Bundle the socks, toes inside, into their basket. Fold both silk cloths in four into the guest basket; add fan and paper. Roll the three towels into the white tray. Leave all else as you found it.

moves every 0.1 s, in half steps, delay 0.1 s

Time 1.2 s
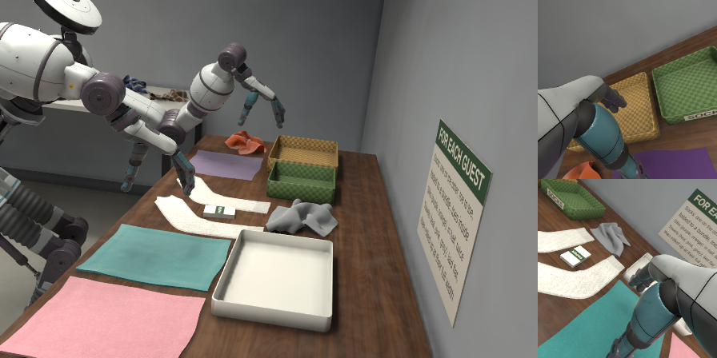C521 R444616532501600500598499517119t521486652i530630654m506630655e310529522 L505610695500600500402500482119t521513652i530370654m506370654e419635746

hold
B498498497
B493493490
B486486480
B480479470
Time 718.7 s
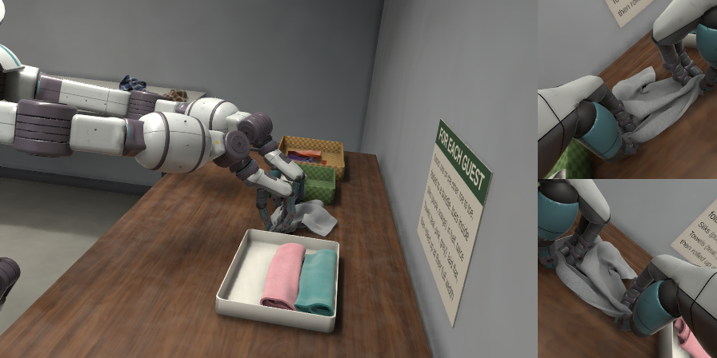C521 R520649564512599498599488500007t521540655i530570656m506566656e391579505 L528651602505600499406505535010t522464654i530432656m506435655e406602674

Rt500507498i500496498m500497498 Lt500487497i499509497m500503498
Rt501514497i499493498m501496498 Lt501481495i499513495m500504497
Rt502520495i499491496m501495497 Lt501481495i499513495m501505497
Rt502522494i499488496m501493497
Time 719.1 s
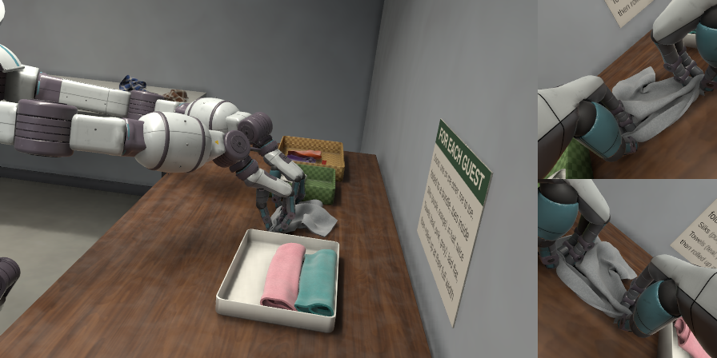C521 R520649564512599498599488500006t521541655i530568655m506565656e391579505 L528651602505600499406505535007t522462654i530433655m505435654e406602674

Rm500492496
Lm500505498
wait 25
R502496499 L500498500500500497500
R502488499 L500490500
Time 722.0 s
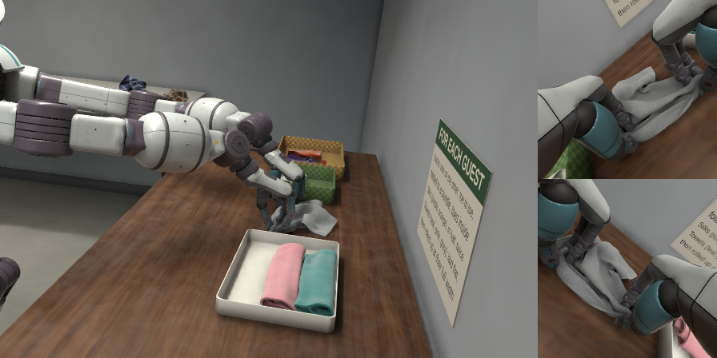C521 R520649564511599498599488500004t521542655i530566655m505565656e391579504 L528650602505600499406505535006t522461654i529433655m506435655e406602674

R503482500 L500484500499500496500
R501480502 L501478502
R500480500501500502500 L500478500499500496500
R500480500 L500478500
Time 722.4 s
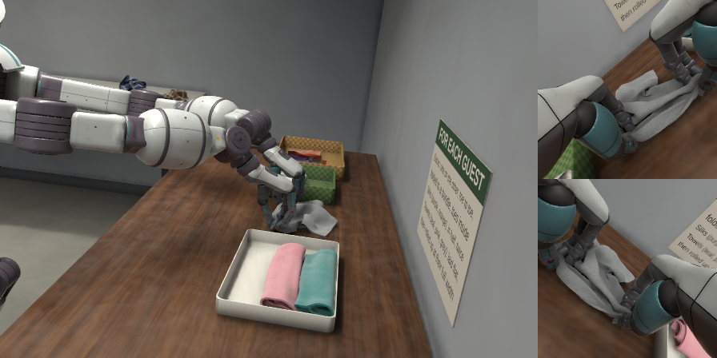C521 R521646564511599498599489500004t521542655i530566655m505565656e391577504 L528647602508600499407508535006t522461654i529433655m506436655e405601676

R502480499e498482501 L500482500499500496500i500513495
R500480500e501482502 L500478500
R498470501 L497470500499500496500
R496464501499500498500 L496460501499500496500
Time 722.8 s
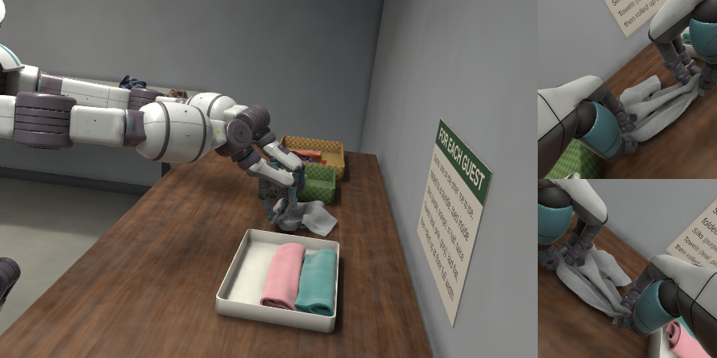C521 R520641564511599498599489500004t521542655i530566655m505565656e391574504 L528642602510599498407510535006t522461654i529433655m506435655e405600677

R497454500499500496500 L496456501499500496500
R496454501499500496500 L496454501499500496500
R496456501499500496500 L497456500499500496500
R497456500499500496500e494472492 L498456501499500496500e497480512
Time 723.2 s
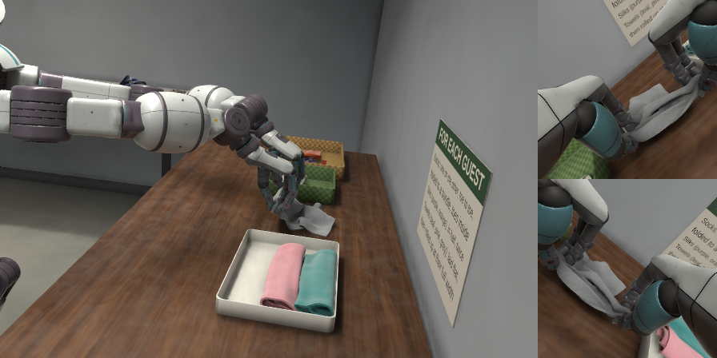C521 R520632564514599498599486500004t521542655i530566655m505565656e390570502 L528633602514599498407514534006t522461654i529433655m506435655e405597680

R497456500499500496500t502521494e494470492 L497456502499500496500e497480512
R497454500499500496500e494472492 L496454501498500494500e498478514
R496456501499500496500 L496456501
R496456501499500496500 L497456500499500496500
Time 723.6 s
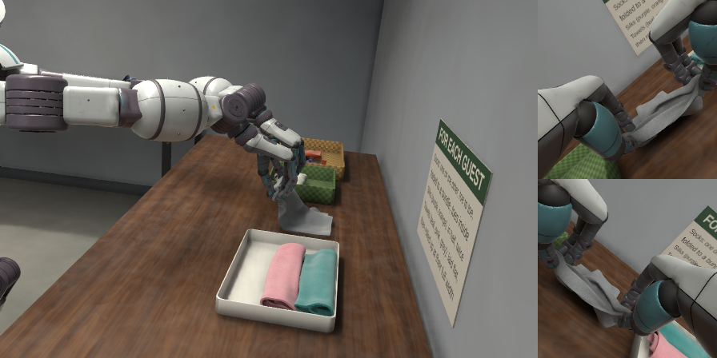C521 R520624564517599497599483500003t521542655i530567655m505565656e389566501 L527625602517598497408517534006t522461654i529433655m506435655e404594682

R497456502499500496500 L498454501499500496500
R497454500499500496500 L497454502499500496500
R496450501499500496500e492472493 L496450501499500496500
R496446501499500496500e491470494 L496446501499502496500
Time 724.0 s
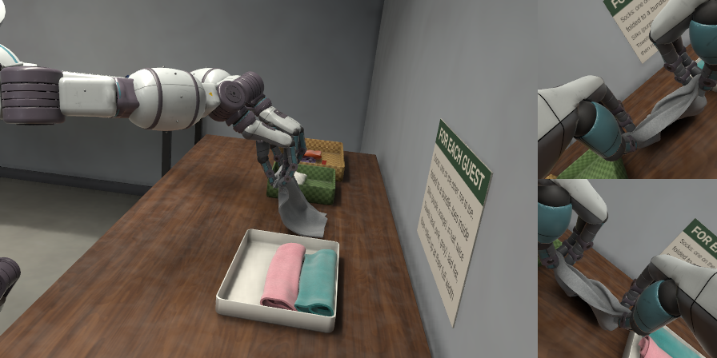C521 R519615564520598496598480500003t521542655i530567655m505565656e388562499 L527616602520598496408520534006t522461654i529433655m506435655e404590683

R496442501499500496500e493470498 L494444499499502496500
R496444501499500496500e493472498 L494444502499500496500
R496444501499500496500e493472498 L496444501499500496500
R497444500e492472499 L496442501499500496500
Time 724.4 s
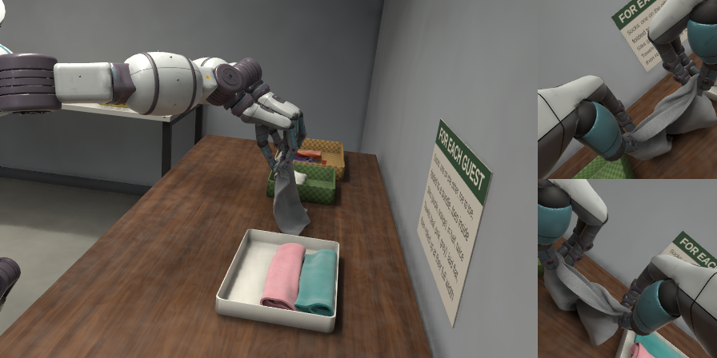C521 R518602564524597496597476500003t521542655i530567655m505565656e386554498 L526603602523597496409523534006t522461654i529433655m506435655e404585684

R494442499500500497500 L494444499499500496500
R494444499499500496500 L496444501499500496500
R496442501 L496442501499500496500
R496444501499500496500 L496442501499500496500
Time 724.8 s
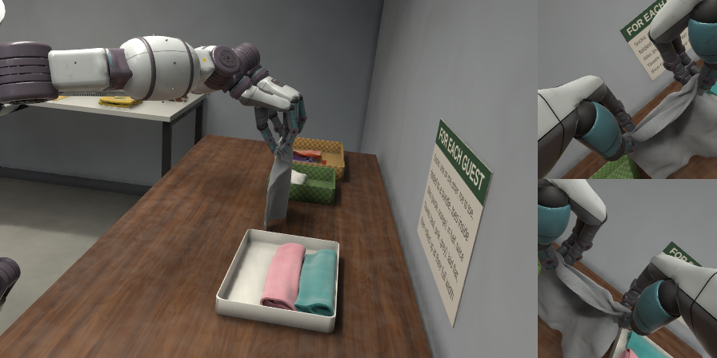C521 R517591564526596495597474500003t521543655i530567655m505565656e385550498 L525593602526596495410526534006t522461654i529433655m506435655e404582685

R496444501499500496500e491470502 L496444501e500470497
R496448501499500496500 L496448501500500497500t501483495e500470497
R497464502 L497464500
R497488500 L497488500
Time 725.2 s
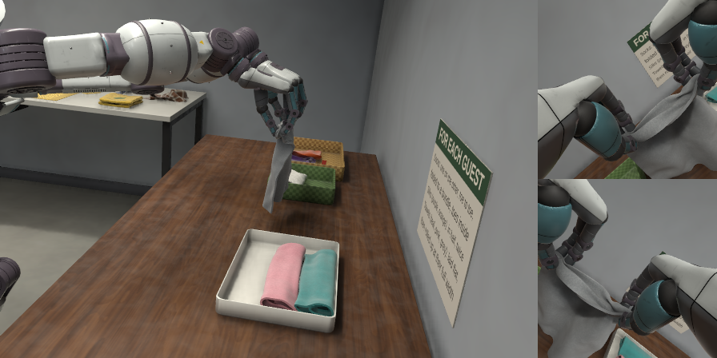C521 R516580565529596495596471500003t521543655i530567655m505565656e383544498 L524581602528596495410528534006t522461654i529433655m506435655e404575684

R502500499
hold
hold
L498498501499500498500
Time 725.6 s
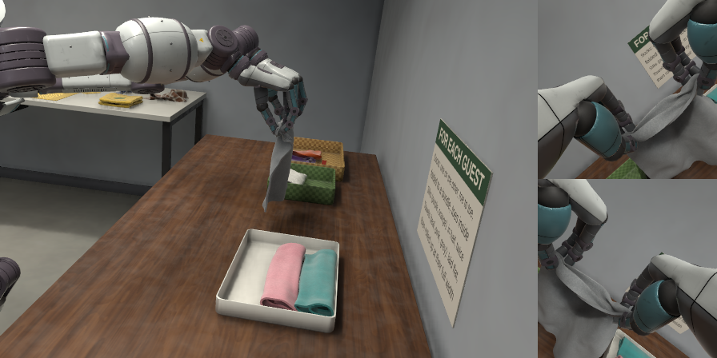C521 R517580564528596495596472500003t521543655i530567655m505565656e383544498 L524581602528596495410528534006t522461654i529433655m506435655e404575684

hold
hold
hold
hold
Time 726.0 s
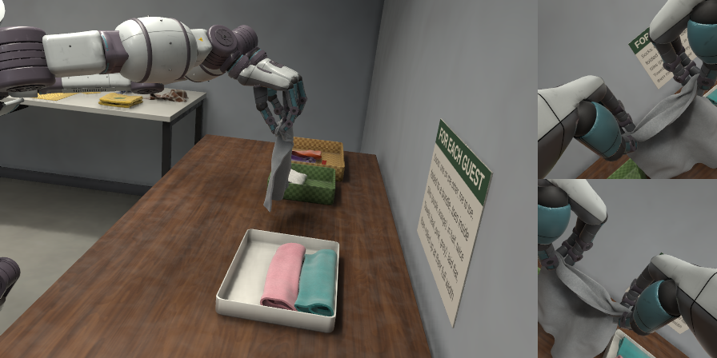C521 R516580565528596495596471500003t521543655i530567655m505565656e383544498 L524581602529596494410529534006t522461654i529433655m506435655e404576685

hold
hold
R500500500
hold
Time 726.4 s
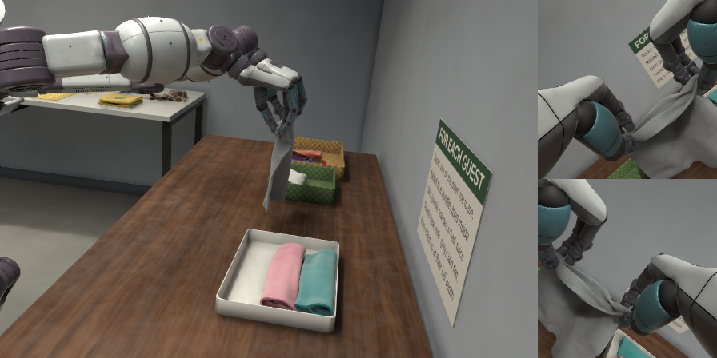C521 R516580565529596495596471500003t521543655i530567655m505565656e383544498 L524581602529596494410529534006t522461654i529433655m506435655e404576685

hold
hold
hold
hold
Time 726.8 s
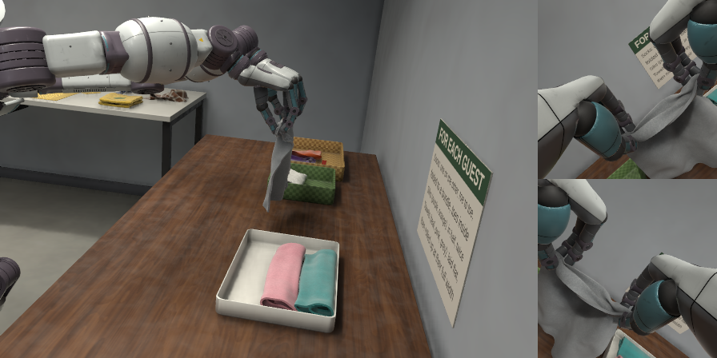C521 R516580565528596495596472500003t521543655i530567655m505565656e383544498 L524581602529596494410529534006t522461654i529433655m506435655e404576685

hold
hold
hold
hold
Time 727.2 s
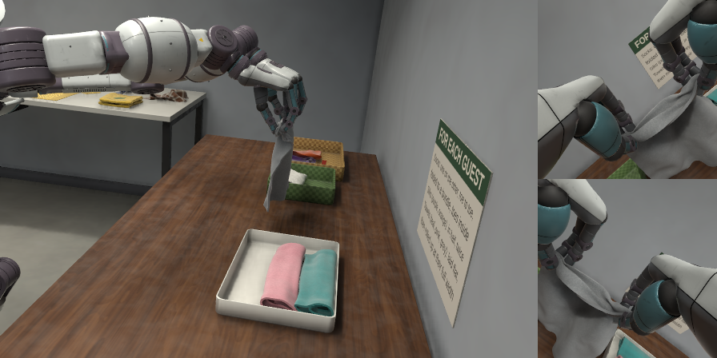C521 R516580565528596495596471500003t521543655i530567655m505565656e383544498 L524581602529596494410529534006t522461654i529433655m506435655e404576685

hold
hold
hold
hold
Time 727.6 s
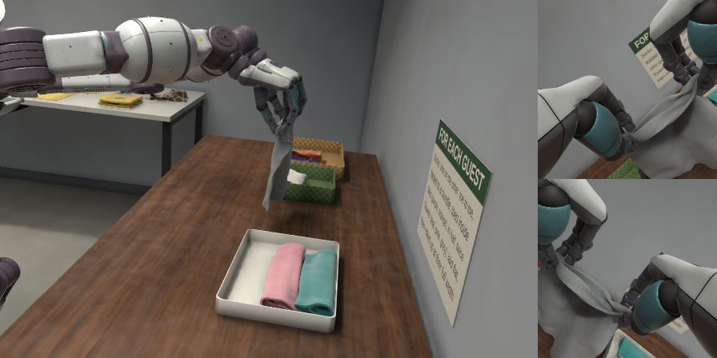C521 R516580565528596495596471500003t521543655i530567655m505565656e383544498 L524581602529596494410529534006t522461654i529433655m506435655e404576685

hold
hold
hold
hold
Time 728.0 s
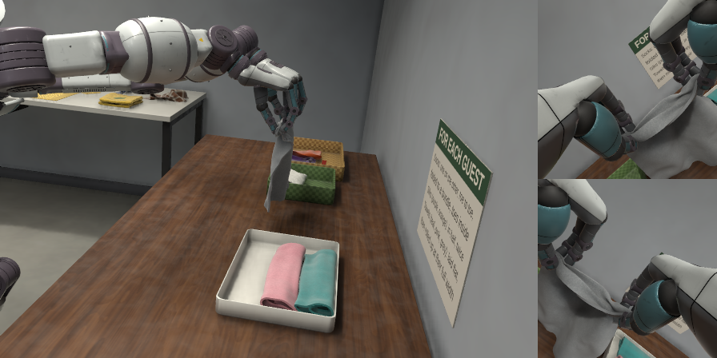C521 R516580565528596495596471500003t521543655i530567655m505565656e383544498 L524581602529596494410529534006t522461654i529433655m506435655e404576685

hold
hold
hold
hold
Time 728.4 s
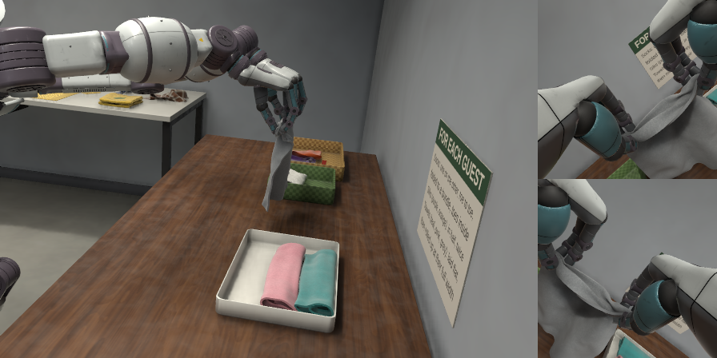C521 R516580565528596495596471500003t521543655i530567655m505565656e383544498 L524581602529596494410529534006t522461654i529433655m506435655e404576685

hold
hold
hold
R496498478 L497498480
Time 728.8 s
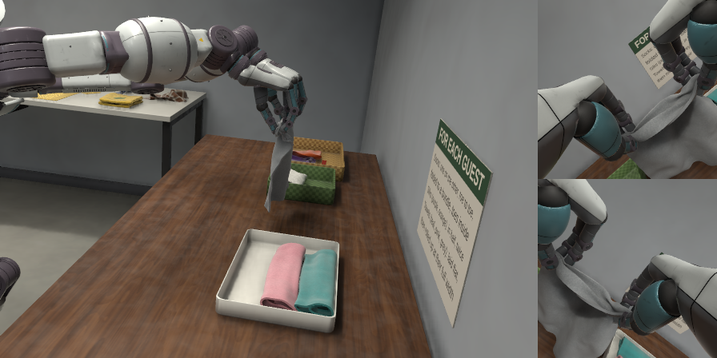C521 R516580565528596495596471500003t521543655i530567655m505565656e383544498 L524581602529596494410529534006t522461654i529433655m506435655e404576685

R493496458 L494496456
R491496442 L491494442
R491496442500500497500 L491494442502500499500
R491496446e480496460 L491496446e507490472
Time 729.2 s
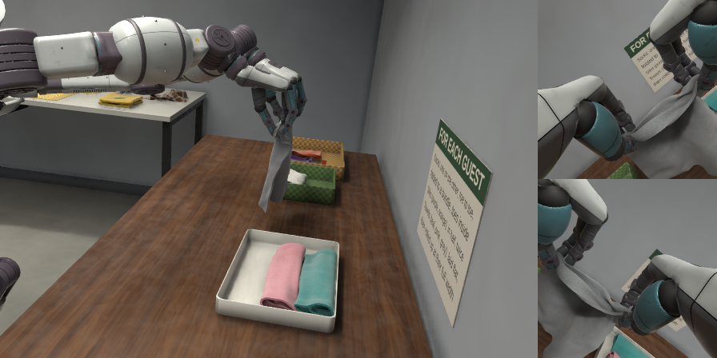C521 R515579555529595495596471500003t521543655i530567655m505565656e380545490 L523580593529596495411529534006t522461654i529433655m506435655e406575679

R491494449 L490496447
R490494447 L491496449499500498500
R490496444 L490496444
R492498443 L491498446
